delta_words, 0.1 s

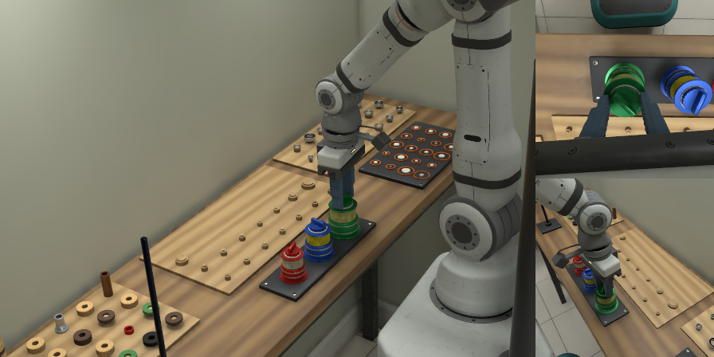R 83 906 1479, 0 100 0, -50 0 -86, 37. Camera 994, -3 50 87, 100 7 0

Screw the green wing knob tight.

R left 1 cw 1 close 5
